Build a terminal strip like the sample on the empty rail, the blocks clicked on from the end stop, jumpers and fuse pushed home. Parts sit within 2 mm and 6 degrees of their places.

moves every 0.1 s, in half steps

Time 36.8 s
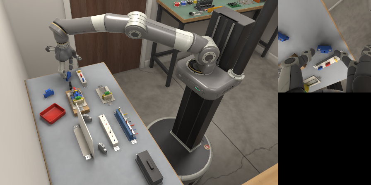C545 R413721505501600500517500599060t500457676i530622660m500540678r470622659e508629488

R500544500t500505500i500502498m500492499r500501499
R500522500t500501500i500503497m500499500r500503497
R501508498t500506499i500503497m500490498r500502498
R500504500t500519495i500500499m500471491r500499500
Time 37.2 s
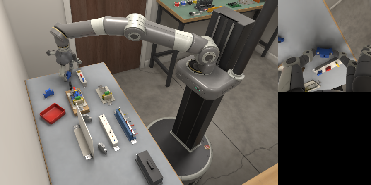C545 R413726505500600500517500599050t500462676i530621661m500534678r470621660e507631488

Rt500531490i500496503m500455481r500496503
Rt500534488i500494505m500452478r500494505
R501488498500502500500t500534488i500495504m500452478r500495504
R504468497500504500500i500496503r500496503
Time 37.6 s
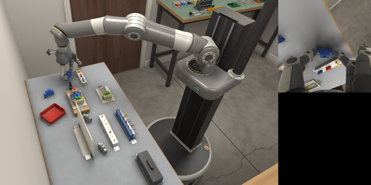C545 R413724505500600500518500598047t500463675i530612667m500533677r470613667e507631488

R527448487502512501500i500496502r500496503
R557436473500526500500i500497502
R579442460500536500500i500498501
R594460454501540498500i500495503r500498501
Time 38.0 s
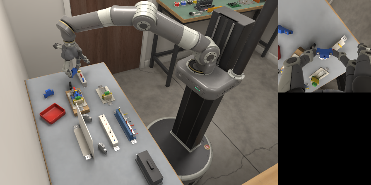C545 R427712498499600500538501593047t500463675i530608670m500533677r470609670e516613480

R601480448501544498500
R604496441501550498500
R607512436501552498500i500496502r500497502
R605526437501550498500
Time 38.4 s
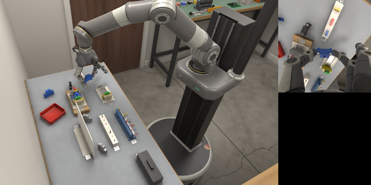C545 R449713485499600500569501572047t500463675i530603673m500533677r470606671e532597466

R604530439501548498500
R604526441501544498500i500497501r500499500
R590520452499532497500
R564516468499518497500i500496502r500499500
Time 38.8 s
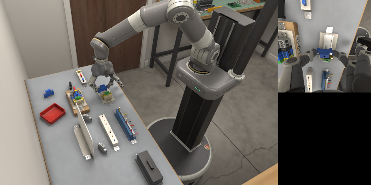C545 R470718474499600500587501549047t500463675i530599674m500533677r470604672e546589456

R535510484501508498500i500496502r500496502
hold
R503500499r500495502
hold
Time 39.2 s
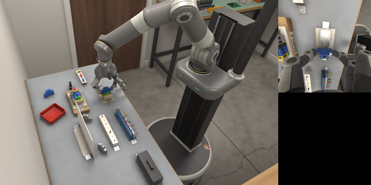C545 R473719472500600500588500547047t500463675i530596676m500533677r470599675e549588455

Ri500499500r500496501
R499502497r500496502
R504508493
R504514493
